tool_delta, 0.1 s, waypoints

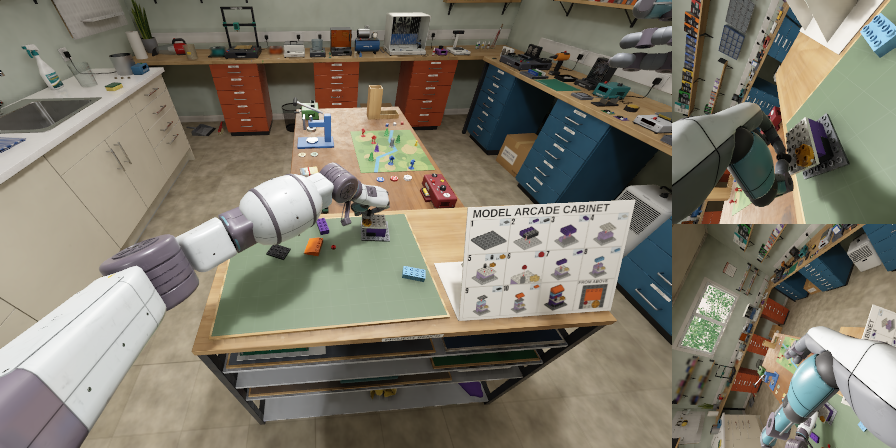R 382 53 408, -74 12 66, 65 38 66, 119, tips 21 -14 152, 30 130 154, 6 130 155. L 113 597 695, -4 88 48, -97 8 -22, 2, tips 23 -40 132, 27 -71 134, 9 -56 79. Camera 670, 0 69 73, 100 0 0

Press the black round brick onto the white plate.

R501501500500500500500 L502500506500500500498t502495498i501506498m500500500
